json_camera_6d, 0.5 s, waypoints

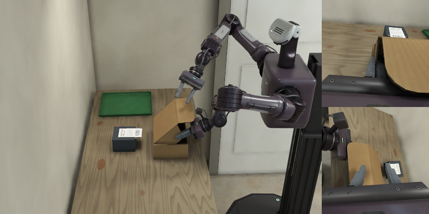R 102 -42 1978, -46 88 -11, -85 -47 -21, 48. L 82 138 1956, -89 40 23, 0 -50 87, 2. Base. Camera 1241, -1 -86 -51
{"right": {"position": [0.102, -0.042, 1.978], "rotation": [0.237, 0.001, -0.972, -0.855, -0.475, -0.209], "gripper": 0.048}, "left": {"position": [0.082, 0.138, 1.956], "rotation": [-0.458, -0.769, -0.446, -0.004, -0.499, 0.866], "gripper": 0.002}, "base": [0.000, 0.000, 0.000]}

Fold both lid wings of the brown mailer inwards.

{"right": {"position": [0.099, 0.008, 1.950], "rotation": [0.297, 0.020, -0.955, -0.854, -0.442, -0.275], "gripper": 0.048}, "left": {"position": [0.083, 0.138, 1.957], "rotation": [-0.460, -0.766, -0.448, -0.005, -0.502, 0.865], "gripper": 0.023}, "base": [0.000, 0.000, 0.000]}
